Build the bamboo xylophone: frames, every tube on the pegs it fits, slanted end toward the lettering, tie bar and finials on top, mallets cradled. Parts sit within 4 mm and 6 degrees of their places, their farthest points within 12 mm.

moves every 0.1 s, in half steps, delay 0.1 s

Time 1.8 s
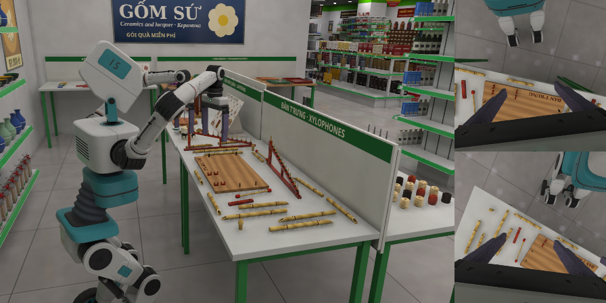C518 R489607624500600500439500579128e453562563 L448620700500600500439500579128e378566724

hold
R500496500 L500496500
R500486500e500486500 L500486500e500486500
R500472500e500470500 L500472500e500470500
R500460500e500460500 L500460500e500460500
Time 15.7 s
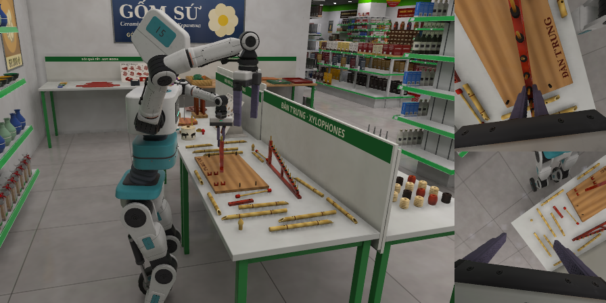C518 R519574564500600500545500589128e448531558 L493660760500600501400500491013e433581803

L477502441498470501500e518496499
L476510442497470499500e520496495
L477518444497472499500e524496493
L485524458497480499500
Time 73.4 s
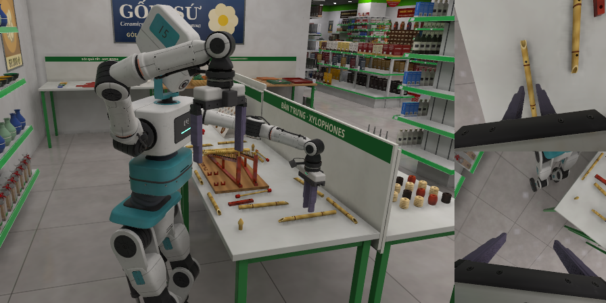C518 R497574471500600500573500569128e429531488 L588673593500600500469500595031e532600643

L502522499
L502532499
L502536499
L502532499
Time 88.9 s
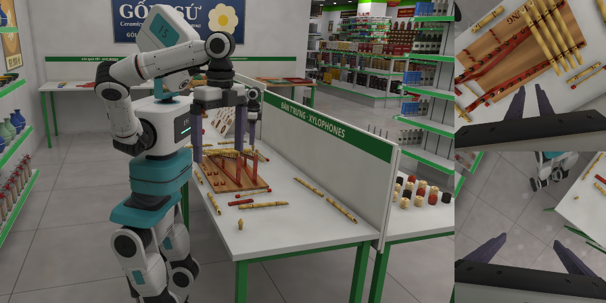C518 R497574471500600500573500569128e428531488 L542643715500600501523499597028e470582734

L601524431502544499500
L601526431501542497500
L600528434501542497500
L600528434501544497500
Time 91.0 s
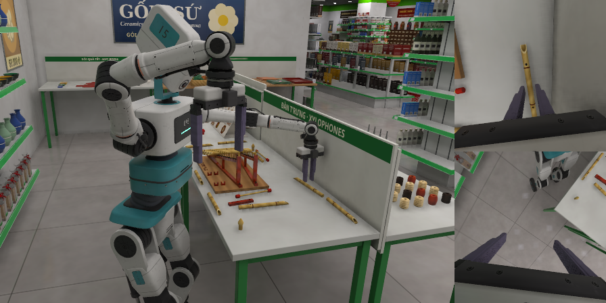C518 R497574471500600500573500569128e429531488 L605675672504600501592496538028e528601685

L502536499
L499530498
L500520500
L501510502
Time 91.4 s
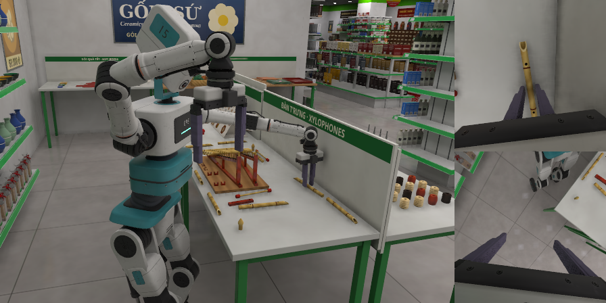C518 R497574471500600500573500569128e429531488 L605682672504600501592496538028e529604683

L500504500
hold
L500500500500500500472
hold
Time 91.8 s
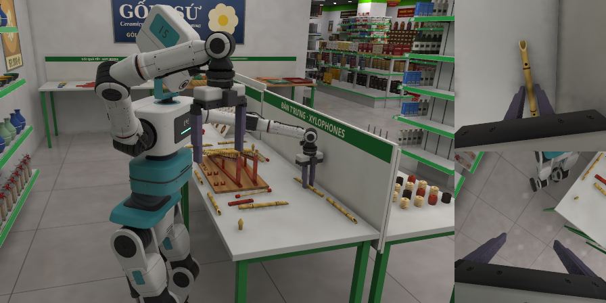C518 R497574471500600500573500569128e429531489 L605683672504600501592496538028e529604682

hold
hold
hold
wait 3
L500484500
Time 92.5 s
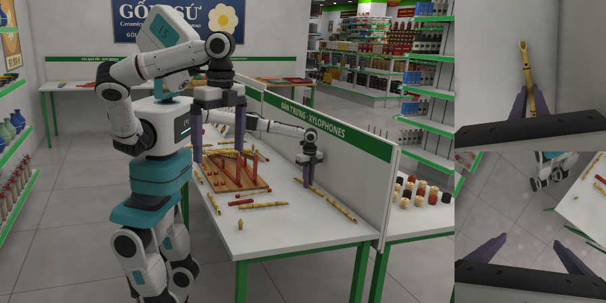C518 R497574471500600500573500569128e429531489 L605683672504600501592496538017e529604682

L498466501500498500500
L492438507500496500500
L481414511500492500500
L460402523500482500500e473460572
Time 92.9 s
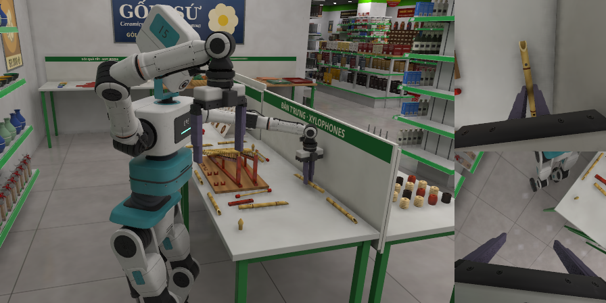C518 R497574471500600500573500569128e429531488 L604673672504600502591495540017e527599689

L439406538499474503500e459458584
L422418548499468503500e445472588
L411430554499462503500e435478587
L404442558499458503500
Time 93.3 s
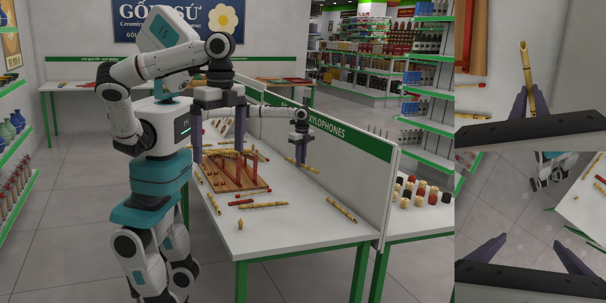C518 R497574471500600500572500569128e428531488 L590653681505600503581495558017e515592709

L398454562498456504500
L396460563498454504500
L394466564498454504500
L394472564499454503500
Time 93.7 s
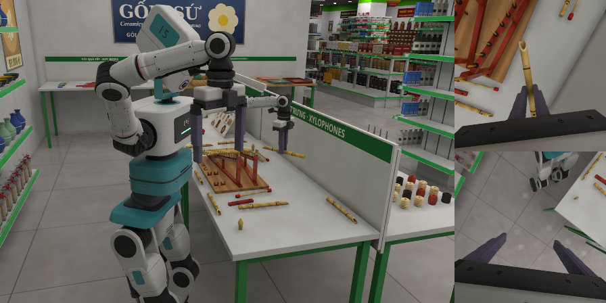C518 R497574471500600500573500569128e429531489 L568643695503600503557495582017e496588725

L394476564499452503500
L392480565499452503500
L392482565498452501500
L392488565498452501500
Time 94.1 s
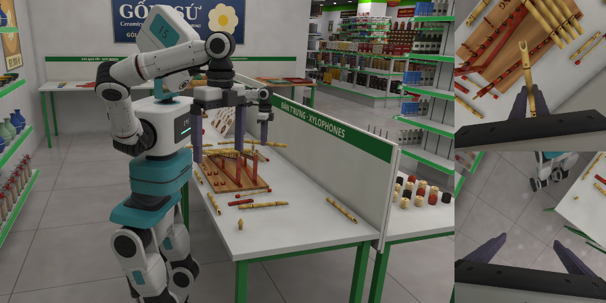C518 R497574471500600500573500569128e429531488 L545638709502600504525495597017e471583734

L392496565499452503500e381484510
L393510563499454503500e383490499
L399526561498456501500e387494490
L416548551498464501500
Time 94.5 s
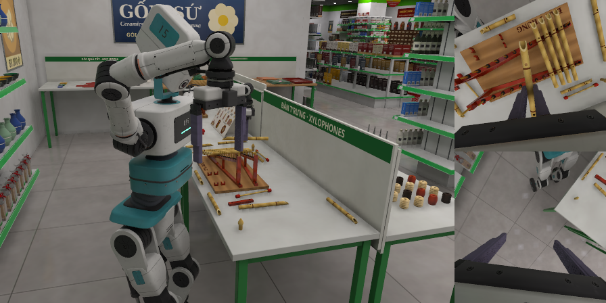C518 R497574471500600500572500569128e428531488 L521638723500600504489496599017e445580734

L441564537499474503500
L468558521501486502500
L488540507502494499500
L497518502
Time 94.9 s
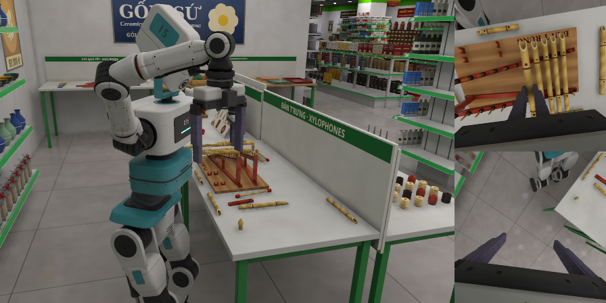C518 R497574471500600500573500569128e428531488 L510650730499600503473497596017e436579732

L500504500
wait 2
L500500500
L500502500
L499512498498500501500
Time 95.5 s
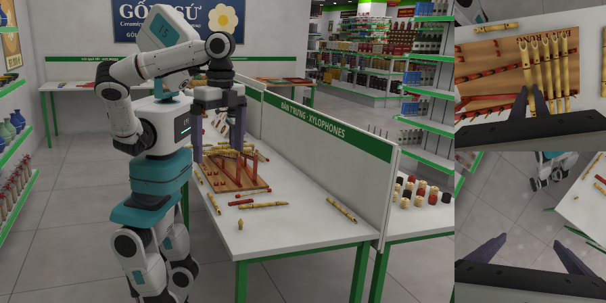C518 R497574471500600500573500569128e428531488 L510652730500600504472496596017e436579732

L499522498
L500530500498500501500
L500534500e505506501
L500528500e505508501
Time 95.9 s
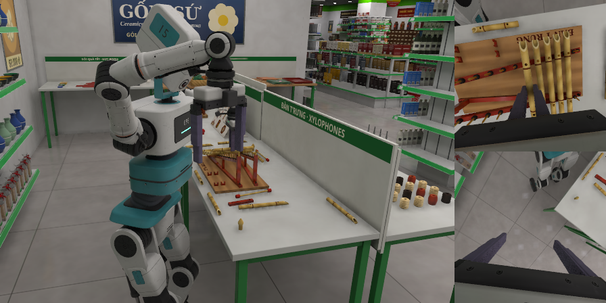C518 R497574471500600500573500569128e428531488 L510657730499600502472497596017e437580732

L500520500e503506501
hold
hold
L500500500
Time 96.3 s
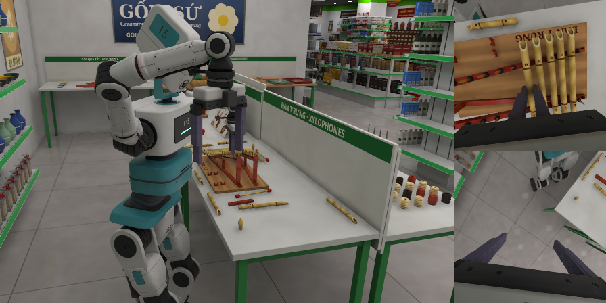C518 R497574471500600500573500569128e429531489 L510661730499600502472497596017e437580732

hold
L500500500500500500510
L500500500500500500505
hold
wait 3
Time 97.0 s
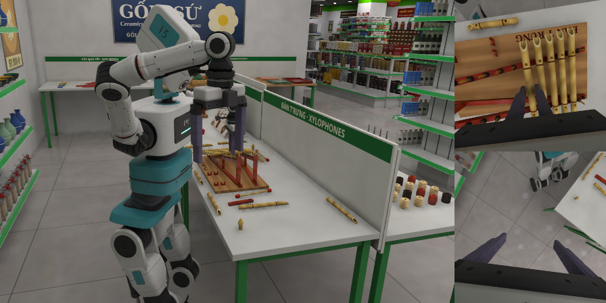C518 R497574471500600500573500569128e429531489 L510661730499600502472497596022e437580732

hold
hold
L500474500500500500503
L502446499500500500509
L504424491
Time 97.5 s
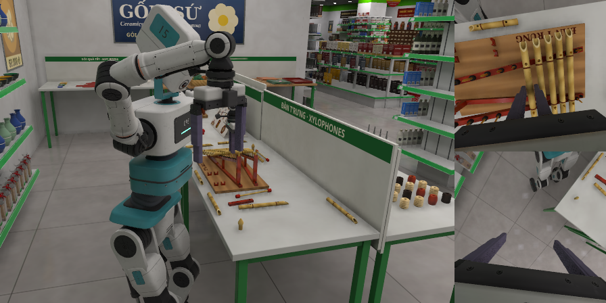C518 R497574471500600500573500569128e429531489 L510655730499600502472497596022e436580732

L508414479e508498502
L519412457e527500507
L529416432e551500512
L539432412e570490512
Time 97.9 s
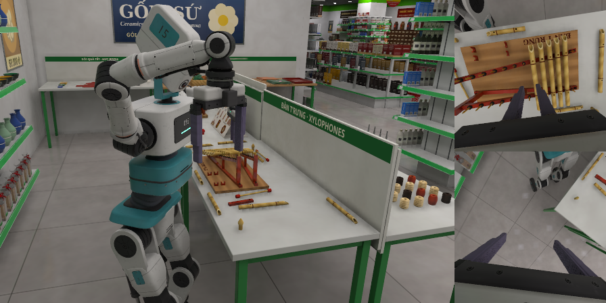C518 R497574471500600500572500569128e428531488 L514636721499600503472497596031e442579734

L543450399498502501500e581488511
L543466391
L543476387
L542486385
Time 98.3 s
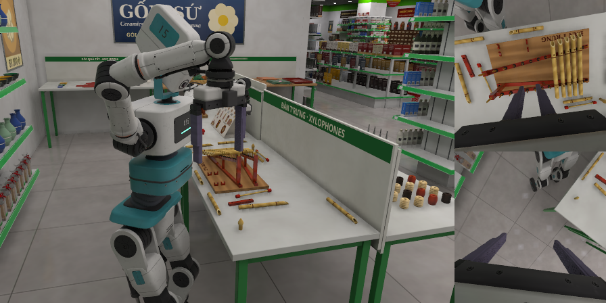C518 R497574471500600500573500569128e428531488 L523627698499600503473497596031e463579735

L542492385
L539498384497500499500
L538502383
Re502500499 L536508384e619526442
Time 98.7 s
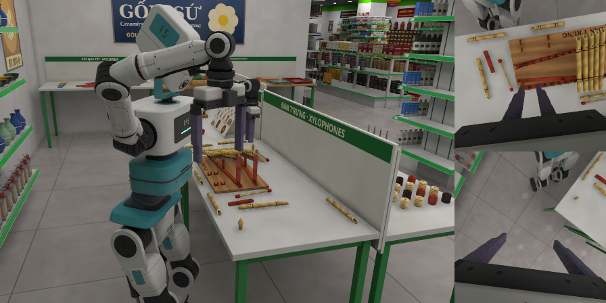C518 R497574471500600500573500569128e428531488 L532626672499600502473498596031e491587727

L533512383497502499500e604516437
L532520384e592502432
L530530385e581492432
L529542391497500499500e568494430
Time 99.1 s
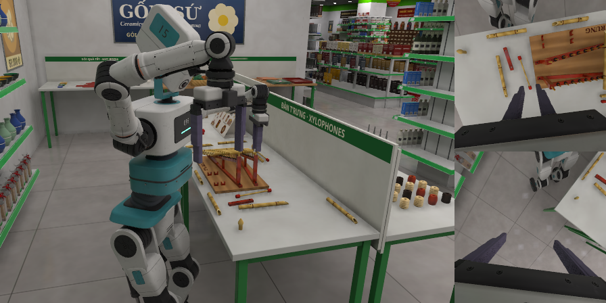C518 R497574471500600500573500569128e428531488 L539631647499600502474498597031e513588712

L524554395e560510428
L521570405e548524432
L518584415
L515598431
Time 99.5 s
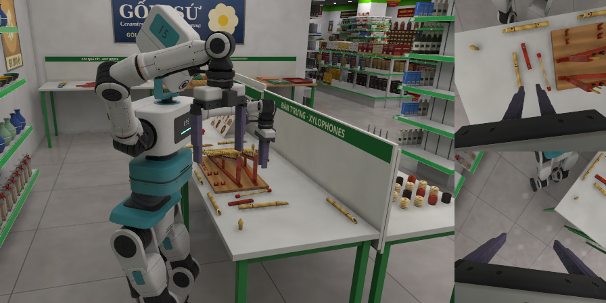C518 R497574471500600500572500569128e428531488 L543645626499600501474498597031e524592696

L512608449497502499500
L509608467
L503598482
L500572493
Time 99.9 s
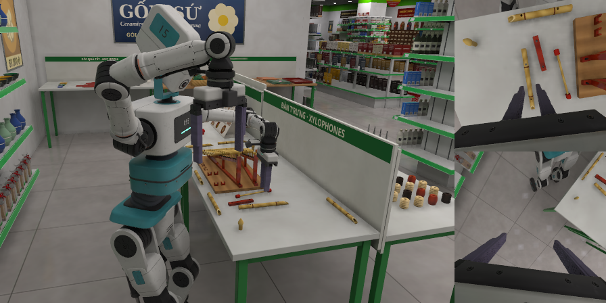C518 R497574471500600500573500569128e428531488 L545668617499600501475499597031e526602689

L502544499
L501522502
L501506502499500498500
hold
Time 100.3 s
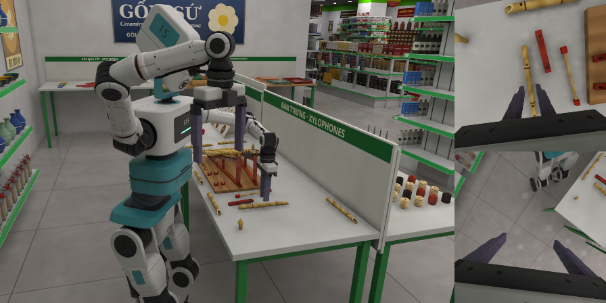C518 R497574471500600500573500569128e428531488 L545674617499600500475500597031e525605689

L500500500
L500502500e501494502
L500510500
L501518497
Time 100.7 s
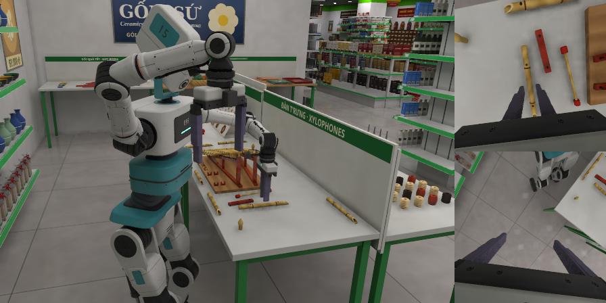C518 R497574471500600500573500569128e428531488 L545674617499600500475500597031e526605690

L501530497
L500536500499500498500
L500532500
L500522500
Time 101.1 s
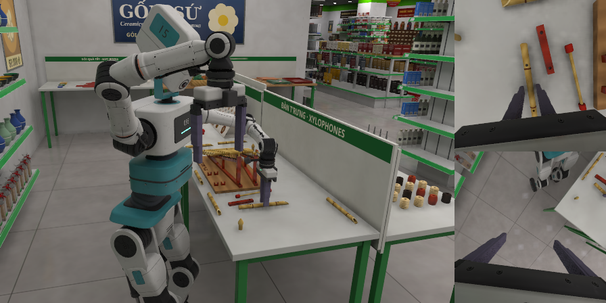C518 R497574471500600500573500569128e428531488 L545681617500600500475500597031e525608689

hold
L500502500
L500500500500500500469
hold
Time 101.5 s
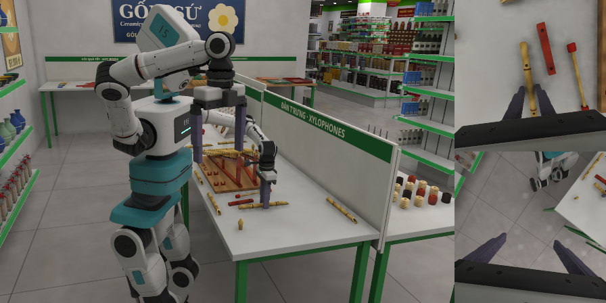C518 R497574471500600500573500569128e428531488 L545683617500600500475500597031e525608689

hold
hold
hold
hold
L500484500
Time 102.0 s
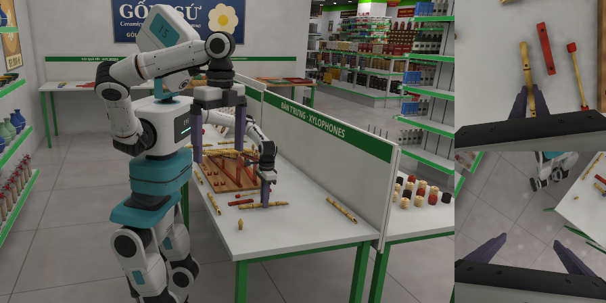C518 R497574471500600500573500569128e428531488 L545683617500600500475500597017e525608689

L500466500
L499436503500502500500
L499410505500506500500
L499392514500512500500e505448513
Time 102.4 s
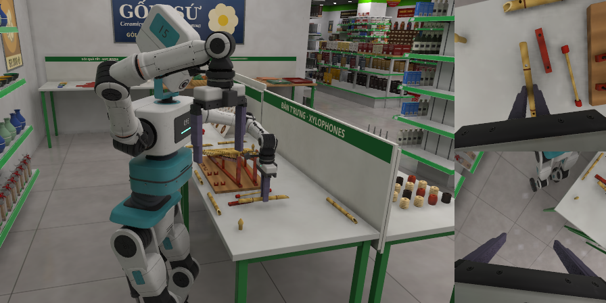C518 R497574471500600500573500569128e428531488 L545669617501600499477501597017e525603690

L497384523501518502500
L493384536501528502500
L490390550501540502500
L487400565501552502500
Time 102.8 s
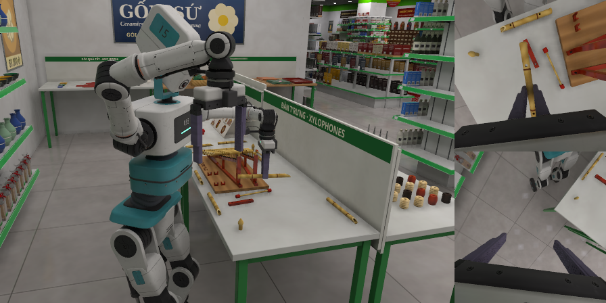C518 R497574470500600500573500569128e428531488 L544644625500600499498501600017e524592697

L484414576501562502500
Re500500500 L481432583503568501500e455458561
L481448586503570501500e449462563
L480464584501570502500
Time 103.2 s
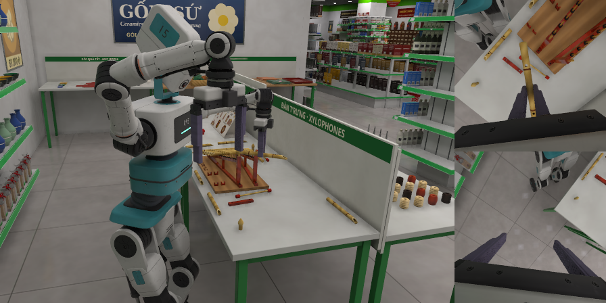C518 R497574471500600500573500569128e428531488 L540628643500600500546500589017e515584710

L480476584500572500500
L478484585500572500500
L476488586503572501500
L475494584503572501500
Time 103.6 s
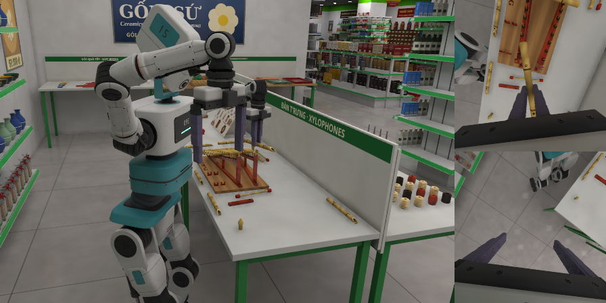C518 R497574471500600500573500569128e428531488 L535624661500600499585501552017e500584722

L476500581502570499500
L474504582500570500500
L472506583501572502500
L471506582502572499500
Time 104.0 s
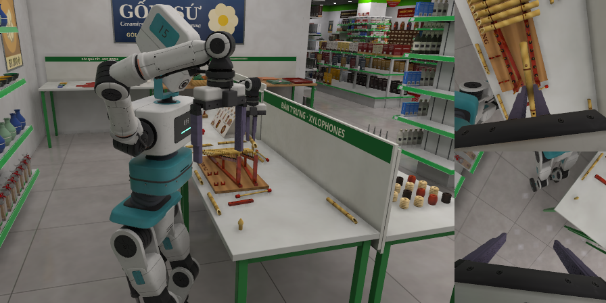C518 R497574471500600500573500569128e428531488 L529625680499600499600501501017e482584731

L471510582502572499500
L471512582502572499500
L471516582502572499500
L469522581500572500500
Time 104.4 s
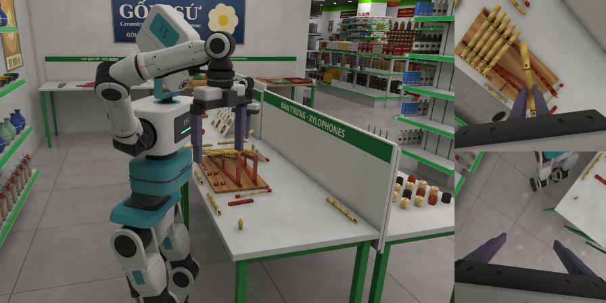C518 R497574471500600500573500569128e428531488 L523627698500600500586500450017e462583735

L466528580501572502500e416484498
L466538580502572499500
L467548578502570499500
L471564566502560499500
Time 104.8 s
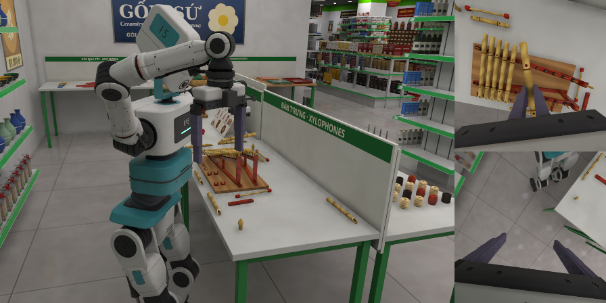C518 R497574471500600500573500569128e428531488 L516636715500600500549500413017e444581734

L478574550502546499500
L488562528500526500500
L494540510500510500500e495508499
L499520503
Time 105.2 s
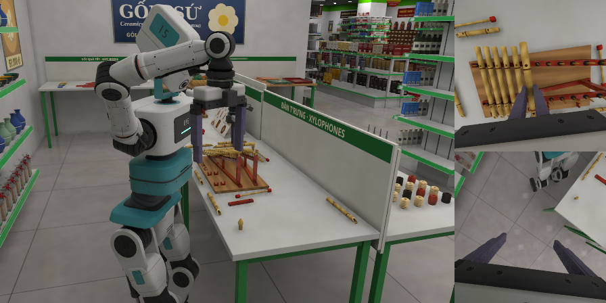C518 R497574471500600500572500569128e428531488 L512649722500600500528500404017e438582733

hold
hold
hold
L499510498500502500500
L497524499
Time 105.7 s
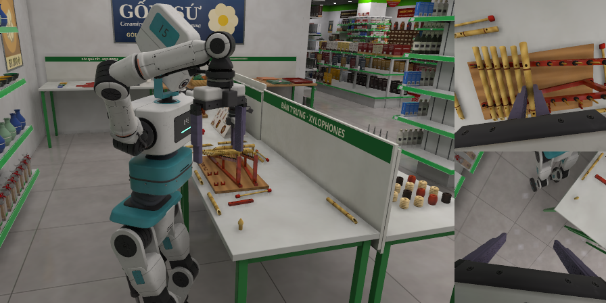C518 R497574471500600500573500569128e428531488 L513650722500600500528500404017e438582733

L498530501
L500532500
L501526502
L500520500
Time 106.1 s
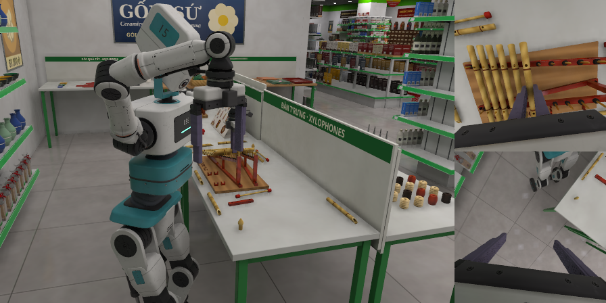C518 R497574471500600500573500569128e428531488 L512657722500600500527500404017e438582733

hold
hold
hold
L501500502500500500510
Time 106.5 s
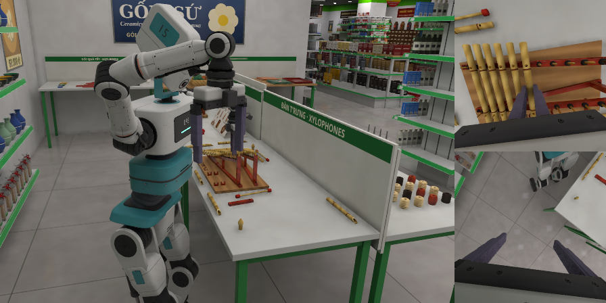C518 R497574471500600500573500569128e428531488 L512658722500600500527500404017e438582733

L501500502500500500505
hold
hold
hold
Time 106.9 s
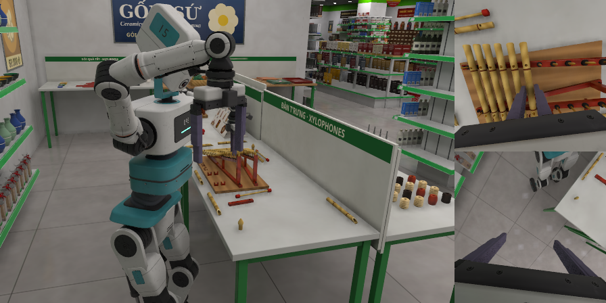C518 R497574471500600500573500569128e428531488 L512658722500600500527500404022e438582733

hold
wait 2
L500488500
L500472500
L499452498e497506499
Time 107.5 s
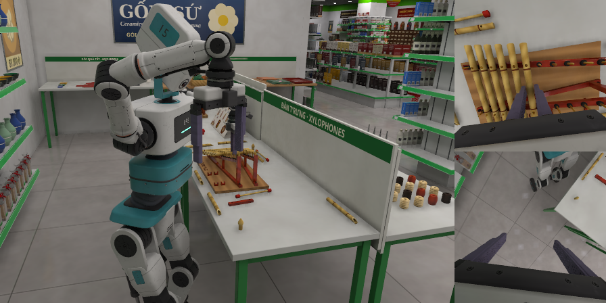C518 R497574471500600500573500569128e428531488 L512655722500600500527500404022e438582733

L500434500
L500422500
L500422500
L500440500
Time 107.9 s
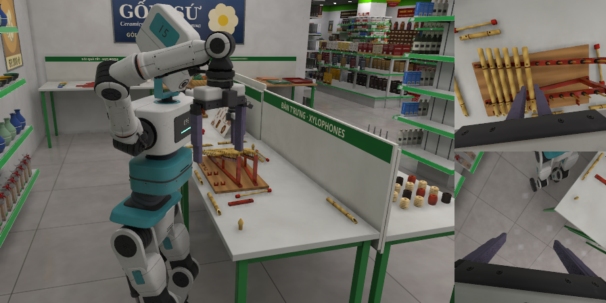C518 R497574471500600500573500569128e428531488 L512639722501600500527500404022e438581733

L500462500
L500482500
hold
hold
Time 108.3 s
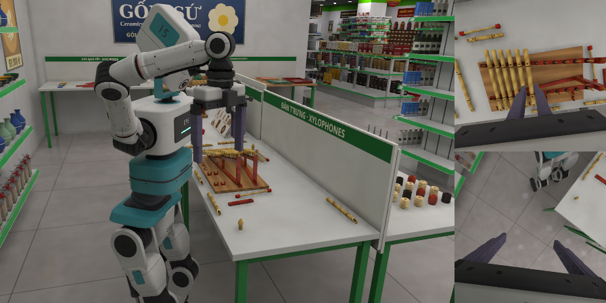C518 R497574471500600500573500569128e428531488 L512634722500600500527500404022e439581733

hold
B500500494
B500500483
B500500471
R499500498 B500500460
